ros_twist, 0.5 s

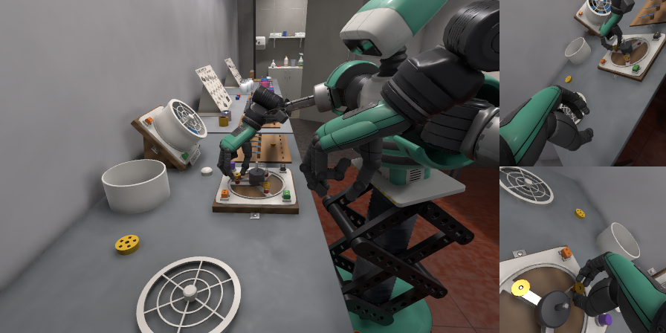R 495 17 909, 0 1 -100, 92 39 0, 18, tips 16 31 124, 24 64 125, 6 63 124, -10 41 57, -22 40 51. L 365 357 1048, 0 -1 -100, -82 58 0, 24, tips 15 -27 124, 24 -67 125, 6 -66 125, -10 -41 66, -21 -39 60. Camera 523 656 1237, -9 -90 -43, -99 11 -1

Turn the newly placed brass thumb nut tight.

right_twist: {linear: {x: 0.003, y: -0.002, z: -0.003}, angular: {x: 0.00, y: -0.01, z: 2.12}}
right_gripper: {position: 0.017}
right_thumb: {thumb_x: 0.000, thumb_y: -0.002, thumb_z: -0.001}
right_index: {index_x: 0.000, index_y: 0.000, index_z: 0.000}
right_middle: {middle_x: 0.000, middle_y: 0.000, middle_z: 0.000}
right_ring: {ring_x: 0.000, ring_y: 0.000, ring_z: 0.000}
right_little: {little_x: 0.000, little_y: 0.000, little_z: 0.000}
left_twist: {linear: {x: 0.000, y: 0.000, z: 0.000}, angular: {x: 0.00, y: 0.00, z: 0.00}}
left_gripper: {position: 0.024}
left_thumb: {thumb_x: 0.000, thumb_y: 0.000, thumb_z: 0.000}
left_index: {index_x: 0.000, index_y: 0.000, index_z: 0.000}
left_middle: {middle_x: 0.000, middle_y: 0.000, middle_z: 0.000}
left_ring: {ring_x: 0.000, ring_y: 0.000, ring_z: 0.000}
left_little: {little_x: 0.000, little_y: 0.000, little_z: 0.000}
